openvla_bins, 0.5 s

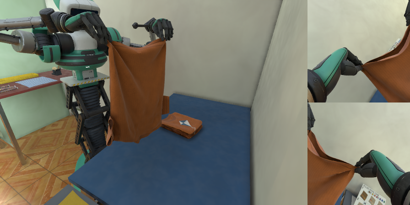R -164 -214 545, 67 74 8, 67 -55 -50, 0, tips 16 42 125, 22 55 127, 3 45 125, -12 47 122, -27 49 109. L 46 -299 740, 26 92 -31, -25 37 89, 0, tips 15 -43 124, 22 -49 125, 5 -50 126, -12 -47 122, -28 -49 109. Base. Camera 585, 1 -91 -41

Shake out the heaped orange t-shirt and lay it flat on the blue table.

128 128 128 128 128 128 0 128 128 128 128 128 128 128 128 128 128 128 128 128 128 128 128 128 128 128 128 128 0 128 128 128 128 128 128 128 128 128 128 128 128 128 128 128 129 125 129
